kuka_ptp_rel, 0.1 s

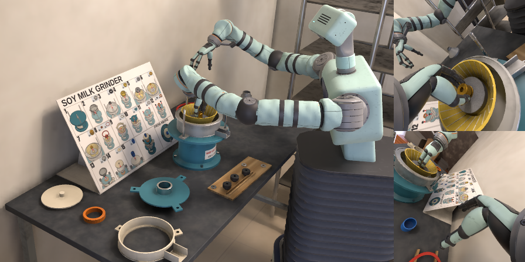R joints 62 62 -10 80 -121 95 126, 632 -324 281, 12 12 -99, 70 70 17, 80, tips 13 -8 104, 18 84 106, 3 87 105. L joints 97 25 -58 49 141 -98 -37, 602 -24 204, 0 -1 -100, 32 95 -1, 22, tips 12 -20 104, 20 -55 104, 5 -54 105. Torso joints 154. Base. Camera 440 1610 978, 9 -88 -46, -99 -13 5

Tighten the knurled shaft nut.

R: PTP_REL {A1 0.05, A2 -0.04, A3 -0.05, A4 -0.12, A5 -0.01, A6 -0.01, A7 -0.06}
R: GRIP(79.9)
L: PTP_REL {A1 0.12, A2 -0.13, A3 -0.06, A4 -0.31, A5 -0.03, A6 -0.17, A7 0.02}
L: GRIP(24.3)
L: SET_thumb({thumb_x 0.4, thumb_y 0.9, thumb_z 0.1})
L: SET_index({index_x 0.0, index_y -1.1, index_z -0.2})
L: SET_middle({middle_x -0.1, middle_y -1.2, middle_z 0.0})
